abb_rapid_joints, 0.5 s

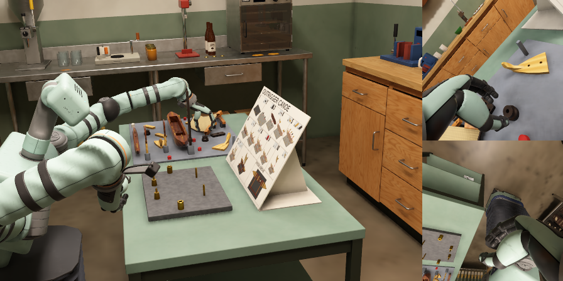R joints 100 130 -56 96 -67 134 -93, 403 -384 233, 31 93 -20, -43 -5 -90, 20, tips 13 23 105, 20 55 105, 5 56 105. L joints 107 83 -71 51 120 -74 14, 724 516 61, 0 0 -100, -100 -1 0, 35, tips 13 -16 105, 20 -63 105, 5 -63 105. Torso joints 46. Base. Camera 430 -1281 626, 17 93 -32, 98 -19 -5
T_ROB_R: MoveAbsJ [100.1,130.3,-55.9,95.9,-67.3,133.8,-93.3], vmax, fine, tool0;
T_ROB_R: g_MoveTo 20.0;
T_ROB_R: Set_thumb [12.6,22.9,104.7];
T_ROB_R: Set_index [19.9,55.2,105.4];
T_ROB_R: Set_middle [5.2,55.8,105.4];
T_ROB_L: MoveAbsJ [107.1,83.0,-70.8,50.9,120.2,-73.6,13.9], vmax, fine, tool0;
T_ROB_L: g_MoveTo 34.9;
T_ROB_L: Set_thumb [12.8,-15.6,104.9];
T_ROB_L: Set_index [19.9,-63.3,105.3];
T_ROB_L: Set_middle [5.3,-62.8,104.9];
Set_torso [46.2];
Set_base [0.0,0.0,0.0];

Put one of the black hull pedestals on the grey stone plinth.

T_ROB_R: g_MoveTo 20.1;
T_ROB_R: Set_thumb [12.7,22.9,104.8];
T_ROB_R: Set_middle [5.2,56.0,105.5];
T_ROB_L: MoveAbsJ [106.8,83.4,-70.8,51.8,120.1,-73.1,14.2], vmax, fine, tool0;
T_ROB_L: g_MoveTo 34.8;
T_ROB_L: Set_thumb [12.9,-14.8,104.2];
T_ROB_L: Set_index [19.9,-63.5,105.3];
T_ROB_L: Set_middle [5.2,-63.0,105.0];
Set_base [0.0,-0.1,0.0];
